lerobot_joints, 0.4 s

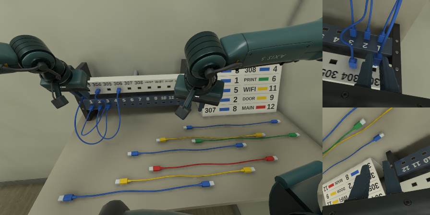R joints 124 50 -108 131 -93 94 -67, 396 -226 181, 37 -27 -89, 59 81 0, 23. L joints 115 34 -111 95 -95 60 -129, 586 124 174, 52 -12 -85, 23 97 0, 13. Torso joints 441. Base. Head -17 39. Camera 111 -25 445, 74 -23 -63, -30 -95 0
{"right_j1.pos": 123.9, "right_j2.pos": 50.3, "right_j3.pos": -107.8, "right_j4.pos": 131.3, "right_j5.pos": -93.4, "right_j6.pos": 93.8, "right_j7.pos": -66.7, "right_grip.pos": 21, "left_j1.pos": 114.7, "left_j2.pos": 33.9, "left_j3.pos": -111.2, "left_j4.pos": 95.3, "left_j5.pos": -95.0, "left_j6.pos": 59.5, "left_j7.pos": -128.5, "left_grip.pos": 12, "t1.pos": 440.6, "forward.pos": 0.0, "left.pos": 0.0, "turn_left.pos": 0.0, "pan.pos": -17.3, "tilt.pos": 39.0}

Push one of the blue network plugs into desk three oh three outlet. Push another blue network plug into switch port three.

{"right_j1.pos": 126.6, "right_j2.pos": 61.5, "right_j3.pos": -110.2, "right_j4.pos": 135.2, "right_j5.pos": -93.5, "right_j6.pos": 96.2, "right_j7.pos": -70.7, "right_grip.pos": 21, "left_j1.pos": 114.7, "left_j2.pos": 33.9, "left_j3.pos": -111.2, "left_j4.pos": 95.3, "left_j5.pos": -95.1, "left_j6.pos": 59.5, "left_j7.pos": -128.5, "left_grip.pos": 6, "t1.pos": 440.7, "forward.pos": 0.2, "left.pos": 0.0, "turn_left.pos": 0.0, "pan.pos": -17.2, "tilt.pos": 39.0}
